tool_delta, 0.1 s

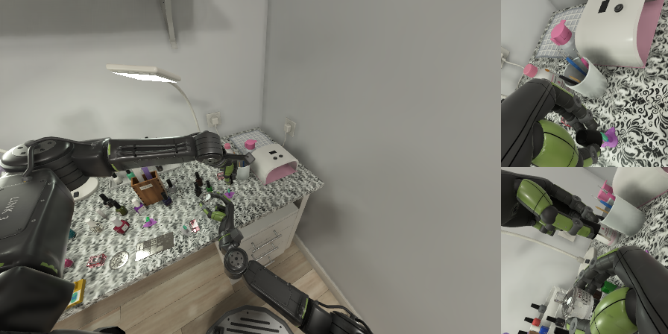R -148 476 352, -84 -15 52, 51 11 86, 30, tips 15 22 124, 24 67 125, 7 67 125, -10 43 56, -22 42 51. L -73 446 425, -4 100 -5, -22 -6 -97, 14, tips 15 -29 124, 24 -57 125, 6 -59 125, -10 -43 56, -22 -42 51. Base. Head 7 42. Camera 1330, 0 67 74, 100 0 0

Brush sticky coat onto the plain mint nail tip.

R490482520527496505485t504537486i497482494m498480491r500499500l501499501 L491489516501497528486t502477492i498510496m499513493r500501500l501501500 B500500500 E499500
